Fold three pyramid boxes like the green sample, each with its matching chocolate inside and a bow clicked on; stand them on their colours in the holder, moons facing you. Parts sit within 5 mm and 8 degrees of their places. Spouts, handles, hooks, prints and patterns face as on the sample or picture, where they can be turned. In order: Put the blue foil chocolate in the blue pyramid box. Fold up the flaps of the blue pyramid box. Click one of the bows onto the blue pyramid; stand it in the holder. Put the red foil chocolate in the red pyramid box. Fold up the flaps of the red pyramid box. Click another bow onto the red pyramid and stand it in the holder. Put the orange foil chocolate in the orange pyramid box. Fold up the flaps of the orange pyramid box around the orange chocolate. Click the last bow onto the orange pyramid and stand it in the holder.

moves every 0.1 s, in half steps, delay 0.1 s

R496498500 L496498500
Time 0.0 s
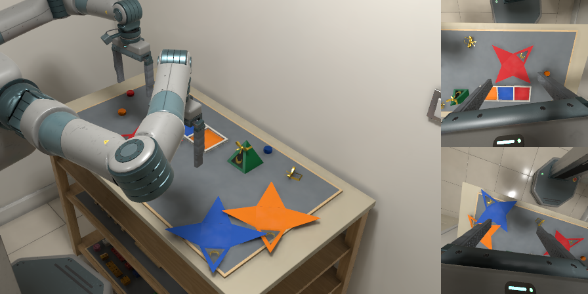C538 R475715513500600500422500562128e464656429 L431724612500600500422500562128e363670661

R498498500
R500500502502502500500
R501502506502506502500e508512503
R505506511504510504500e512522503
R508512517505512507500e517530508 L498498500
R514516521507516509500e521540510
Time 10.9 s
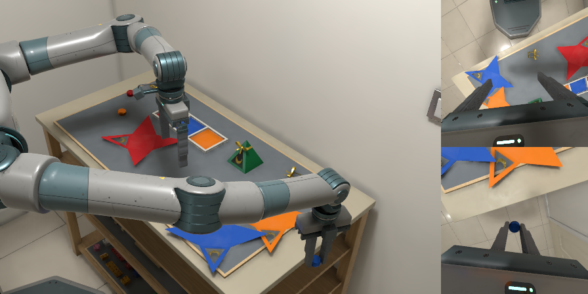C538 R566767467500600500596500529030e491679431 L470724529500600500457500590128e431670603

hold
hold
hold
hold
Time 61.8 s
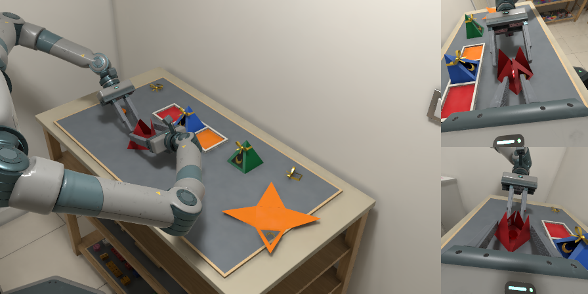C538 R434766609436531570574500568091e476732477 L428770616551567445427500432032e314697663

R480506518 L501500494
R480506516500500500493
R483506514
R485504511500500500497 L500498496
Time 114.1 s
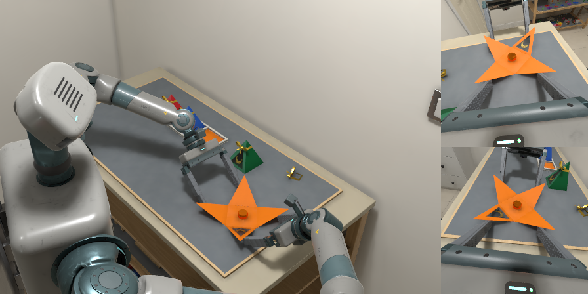C538 R534776503452567557576500565128e557712382 L506776536548567444424500435128e394703585

R495490506508500505500 L503490490493500493500
R491486509511498509500 L507486487489498491500
R489484511513498511500 L510482483489498489500
R487484513511498511500 L512482481489498489500
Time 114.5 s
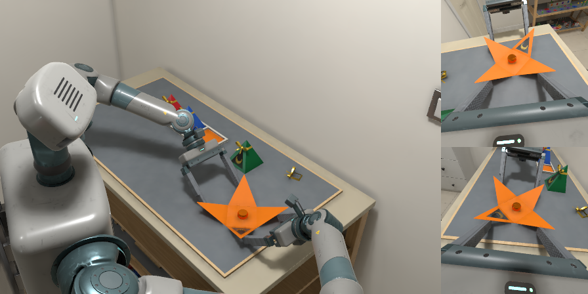C538 R534775504450564558576500565128e556714382 L507775535550564442424500435128e393703585

R485482515509500509492 L514480481491500491491e508508499
R483482514508500505500 L514482481e510502501
R485480515504500502489 L514480483496500498489
R485482513 L512482483
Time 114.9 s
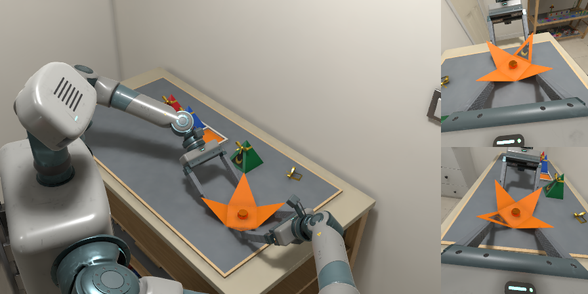C538 R532772506447558561575500566120e555717382 L509772533553558439425500434119e393704585

R487484513502500500489 L512484483498500500487
R487486513 L512486483
R487488513502500500493e500492516 L512488481500500500486
R487488515502500502500 L512488481
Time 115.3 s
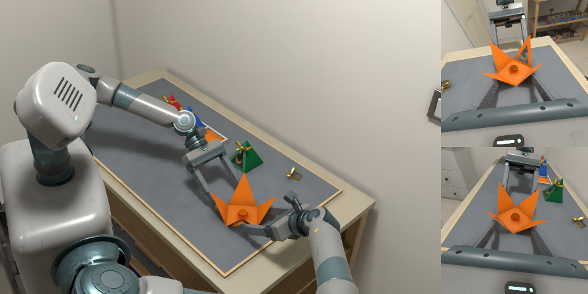C538 R529770509446557562575500566098e555716384 L511770531553557438425499434095e395704585

R485488515506500505500 L512490481502500500485
R485488513511500511500 L511492485506500503500
R485488513519500516500 L509494485508500505487
R487486511522500518500 L509498487509500507500
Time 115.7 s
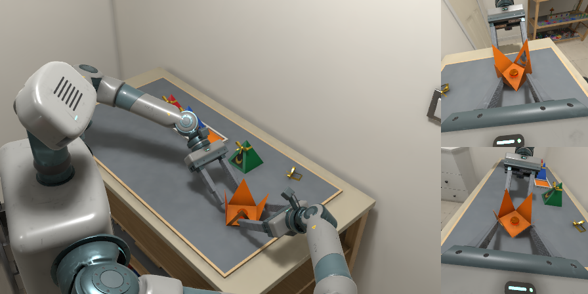C538 R527768512445555563575500566091e555717385 L513769528553558438424500434066e397704585

R487486513524500518500 L507500487509500507490
R485486515522500518500 L507502487509500507491
R482488516519500516500 L507502489509500507496
R482490516515500513500 L505502490507500507500
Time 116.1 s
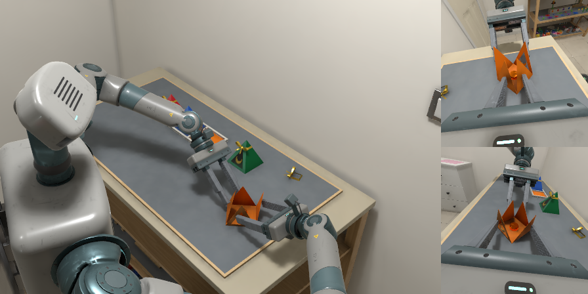C538 R525767514440541569575500566091e551726384 L514769526551563441425500434044e400703586

R484492517513502511500 L505502492506500505500
R482496516 L503502492
R480500518 L503500492502500502493
R478504520
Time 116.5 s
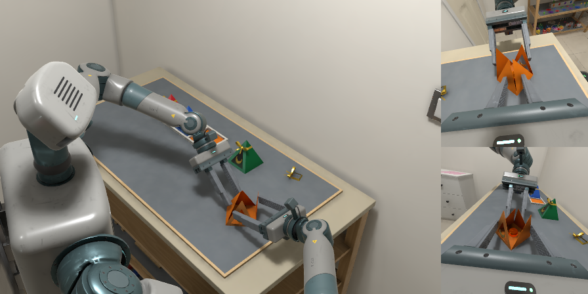C538 R523766517438532572575500566091e547732386 L515770525549566444425500434039e403703586

R480506520 L503500494
R480508520
R482506518500500500493
R483506514 L500500496
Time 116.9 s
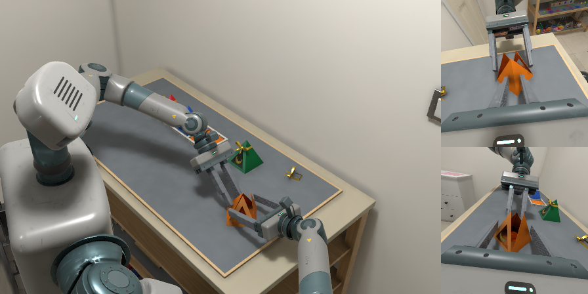C538 R520767520438531572576500565091e546734389 L516770525549567444425500434032e404703586

R487504513500500500497
R489504509
R491502507
hold
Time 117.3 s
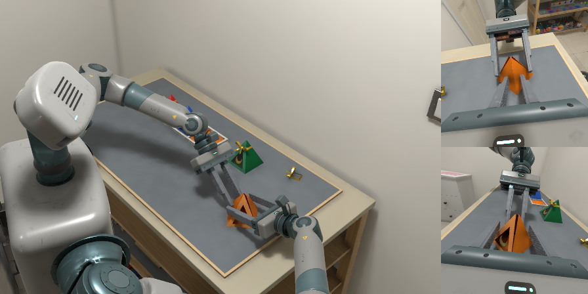C538 R518768523438531572576500565081e545735391 L516770525549567444425500434032e404703586

hold
R496498500
hold
hold
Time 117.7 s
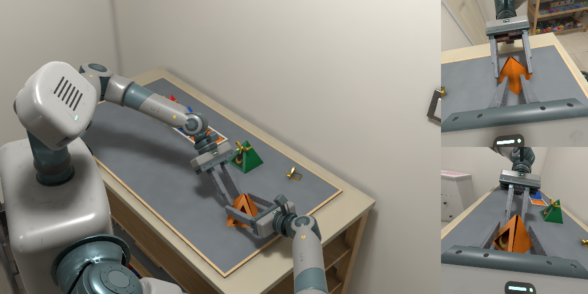C538 R517768524438531572576500565081e545735392 L516770525549567444425500434032e404703586

hold
L496492502
L491484507
L482466516
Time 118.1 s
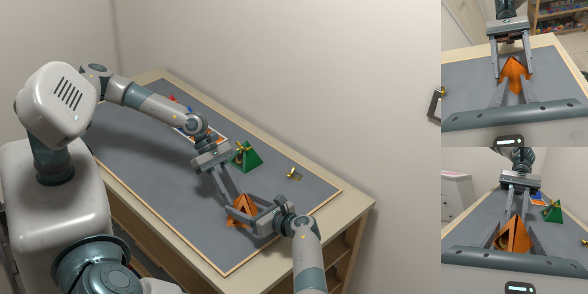C538 R517768524438531572576500565081e545735392 L516770525549567444425500434032e404703586

L475450528
L480438538503498506500
L495438548509494515504
L535450554517490528500
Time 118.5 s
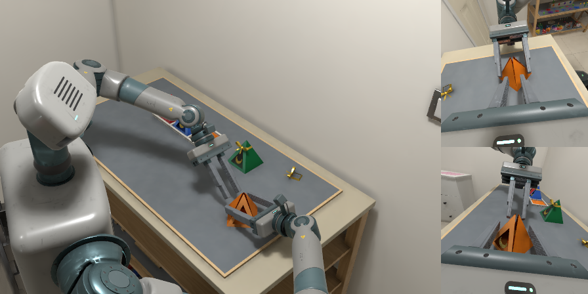C538 R517768524438531572576500565081e545735392 L513764529548567444425499434032e399700586

L573468559528484541510e624474502
L609488563537476554500e682476491
L630500567545470559500e728466472
L642510570548466561500
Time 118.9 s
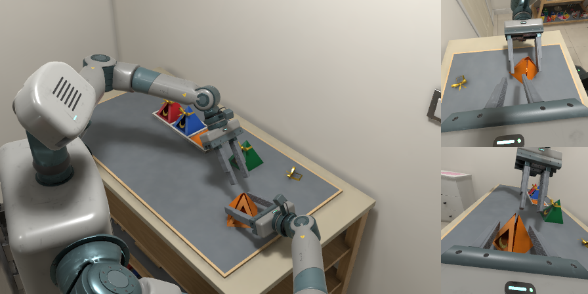C538 R517768524438531572576500565081e545735392 L521758538538581456430493429042e413696587

L642514572551466557500
L636520573550468549500
L627524574544474540500
L616528573535480530500
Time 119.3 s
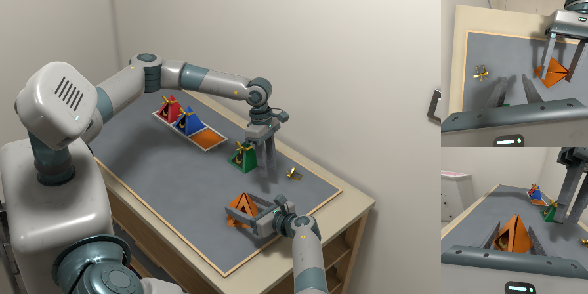C538 R517768524438531572576500565081e545735392 L543761550514597482446492416042e450690578

L607532575526486521500
L590532567517490512500
L569528553
L543522536
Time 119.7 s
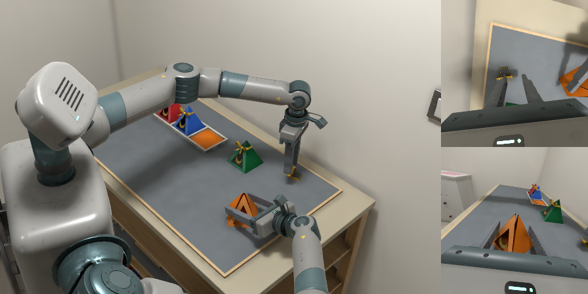C538 R517768524438531572576500565081e545735392 L561766562500600497455498411042e476690562

L522512518
hold
L502500502
hold
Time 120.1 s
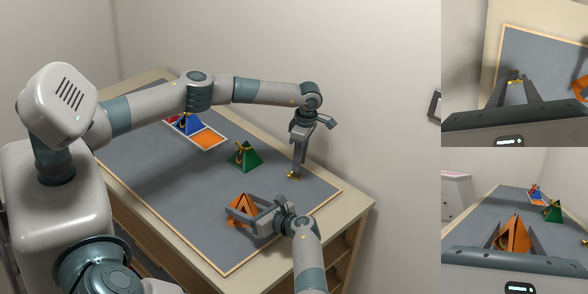C538 R517768524438531572576500565081e545735392 L567768566499600499456499410042e483691555

hold
hold
L498514496
L497530494
L497546494
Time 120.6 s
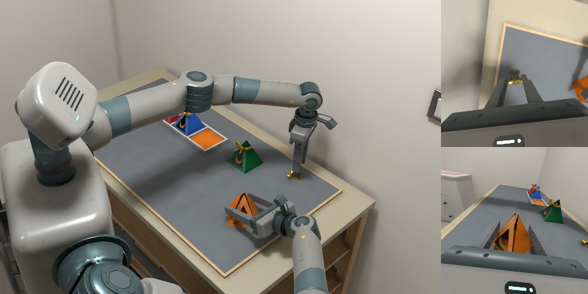C538 R517768524438531572576500565081e545735392 L567769567500600500456500410042e483691555

L497552494
L496546496
L496534498
L496518498
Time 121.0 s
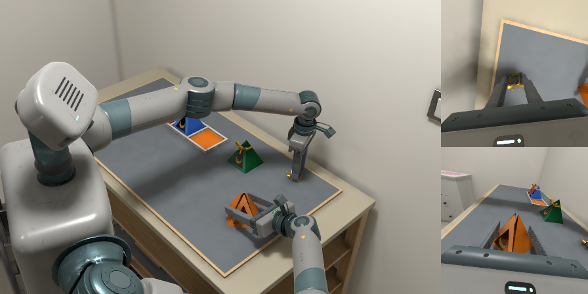C538 R517768524438531572576500565081e545735392 L567777566500600500456500410042e483695553

hold
hold
hold
hold
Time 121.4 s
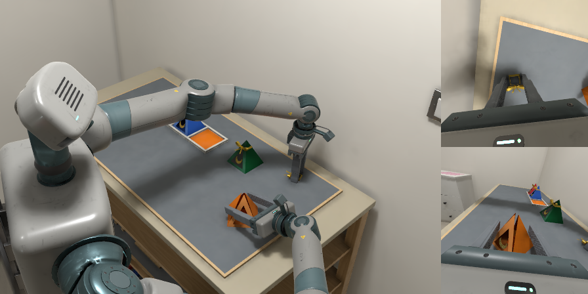C538 R517768524438531572576500565081e545735392 L567779566500600500456500410042e483697553

L498500498500500500486
hold
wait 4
L498494498
L496486498500498500500
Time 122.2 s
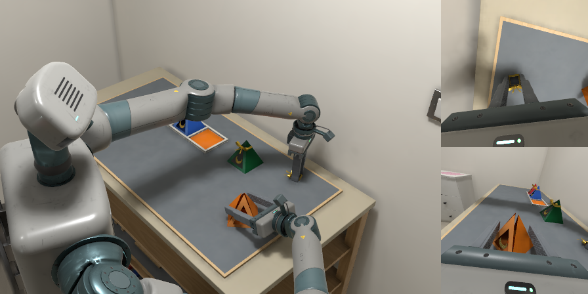C538 R517768524438531572576500565081e545735392 L567779566500600500456500410031e484697553

L493468493500494500500
L487450487500488498500
L472430473500472498500
L458418458500452500490
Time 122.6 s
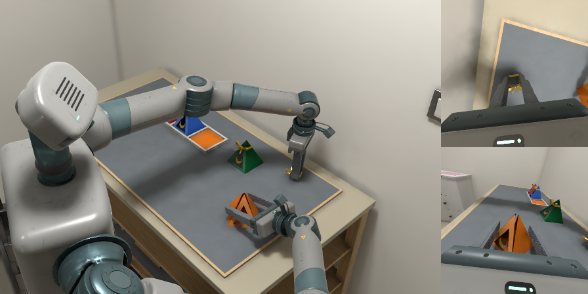C538 R517768524438531572576500565081e545735392 L566775565500600500459500409031e482695555

L441410442500432500500
L428410429500416502500
L419416420498406502500e447452547
L414424413498400502500e448462541
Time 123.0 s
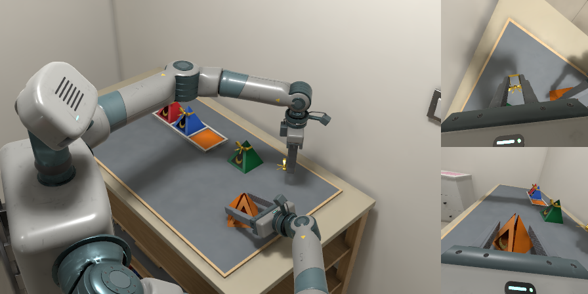C538 R517768524438531572576500565081e545735392 L558761556501600501495501400031e473688564

L412436411498396502500e452464536
L410446411498396502500e459474528
L410458411498396502500e466482523
L410468411498396502500
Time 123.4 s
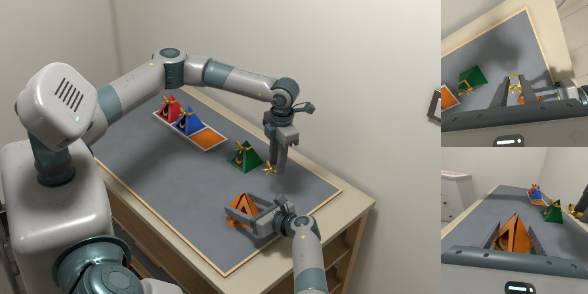C538 R517768524438531572576500565081e545735392 L544751543501600501548500412031e464682571

L412482411498394502500
L412494411498394502500
L418504416498400502500
L423512422500408502500
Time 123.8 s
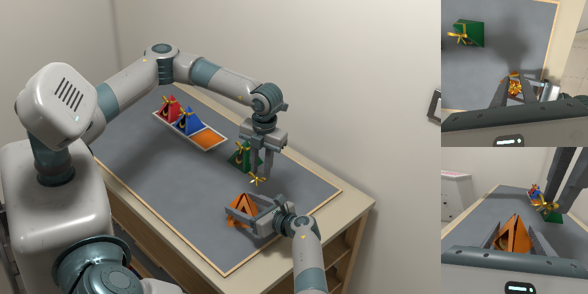C538 R517768524438531572576500565081e545735392 L531749529501600501588500453031e459680574

L438516438500426502500
L454514453500446502500
L473510471498468502500
L486504483
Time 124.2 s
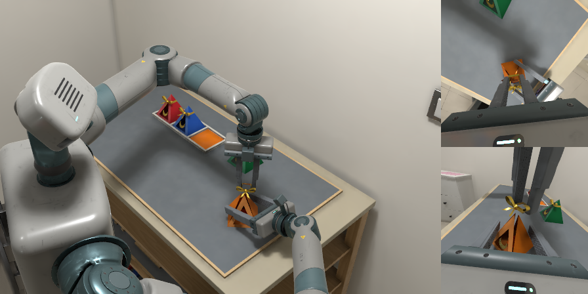C538 R517768524438531572576500565081e545735392 L521751520500600501600500490031e457682575

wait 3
L498498498
hold
L498502498
L498510498
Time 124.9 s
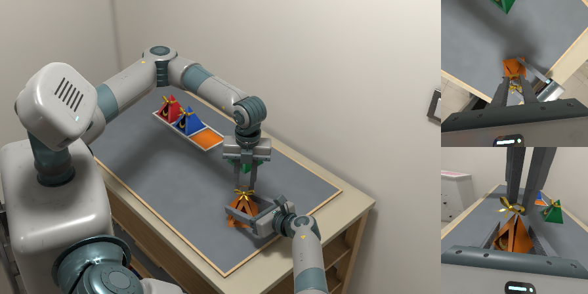C538 R517768524438531572576500565081e545735392 L520752519500600500600500494031e457682575

L498520496
L498528496
L500532496
L500532498e504514496
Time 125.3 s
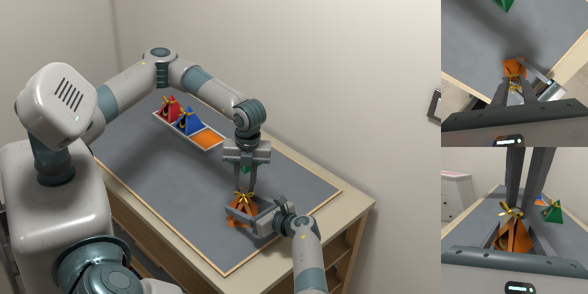C538 R517768524438531572576500565081e545735392 L520754519499600500600501494031e457684575

L500528502
L500524504
L500520504
R498498498500500500513 L500516502
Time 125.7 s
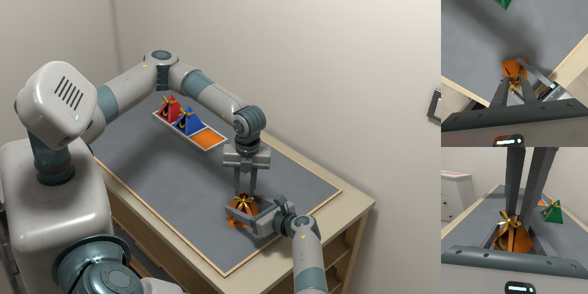C538 R517768524438531572576500565081e545735392 L520759519499600500600501494031e457686575

L500514500
R500498496500500500515 L498512498
R507494487 L498510498
R518488476500500500508 L498510498
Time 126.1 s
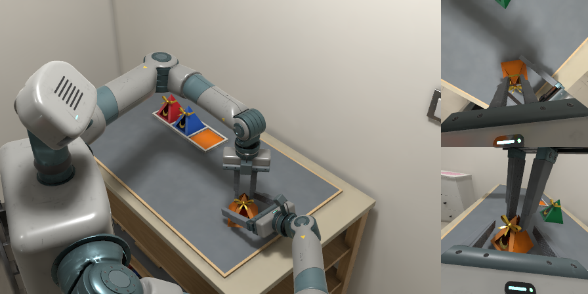C538 R517768524438531572576500565109e545735392 L521762520500600500600500494031e457687575

R532480459 L498510498
R544474444 L498512498
R554470435498500498500 L498514498
R559466431496500496500 L498516498
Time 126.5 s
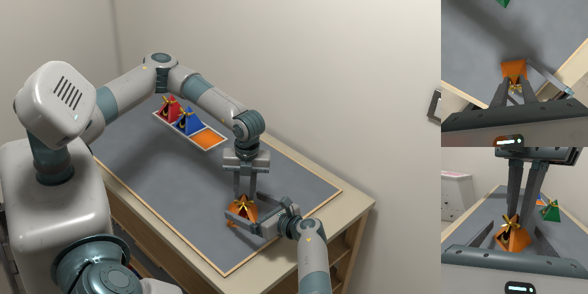C538 R521766519438531572576500565117e546733387 L521763520500600500600500494031e457688575

R563462428489498489500
R563460426483498484500e545420448
R557462433479500484500e542416456
R546466444481500486500e533426465
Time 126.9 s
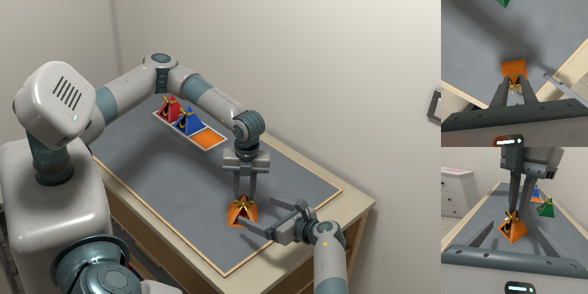C538 R530761508439537570576500566117e552726378 L521763520500600500600500494031e457688575

R530476465487500491500
hold
R505496492
hold
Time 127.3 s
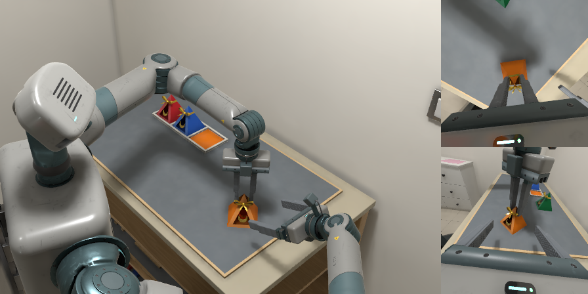C538 R536756501442546567576500565117e556716373 L521763520500600500600500494031e457688575

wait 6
L498512498
L498508498
L498500498
L498488498
R498498500 L496474502
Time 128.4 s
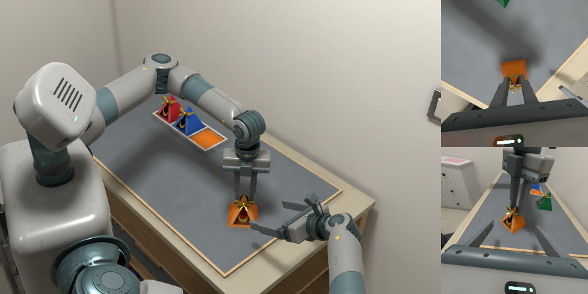C538 R537757501442547567576500566117e556716373 L521763520500600500600500494031e457688575

L493462505502502500500
L484456521502506498500
L474460540500510498500
L460468564500516500500e439478530
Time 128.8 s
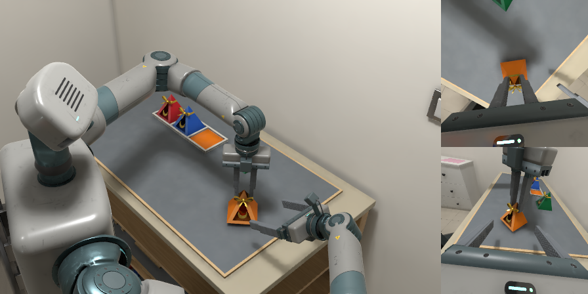C538 R537757501442547567576500566117e556716373 L520759521500600500600500493031e456686576

L450474584500520500500e420478537
L442478597500524500500
L440480605500526500500
L438482607500526502500
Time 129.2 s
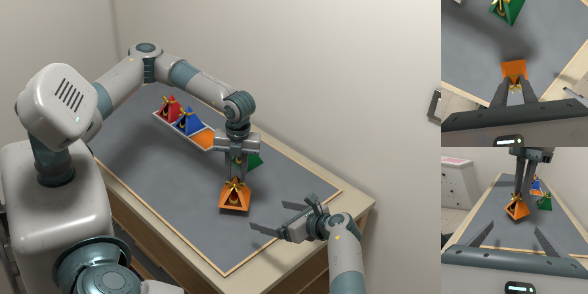C538 R537757501442547567576500566117e556716373 L513754532500600500599500484031e444683581

L438484607502526502500
L440484607502528500500
L441484609502528500500
L443484609500528500500e410494514
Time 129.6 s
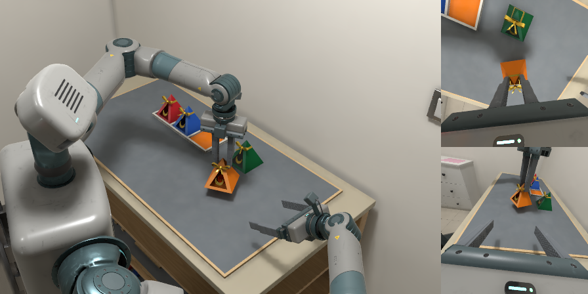C538 R537756501442547567576500565117e556716373 L504752550500600500595500469031e427682586

L445486611500530500500e414492512
R500498498 L447488611500530500500e423492507
L449490612502532500500e431494503
L455492614502532500500
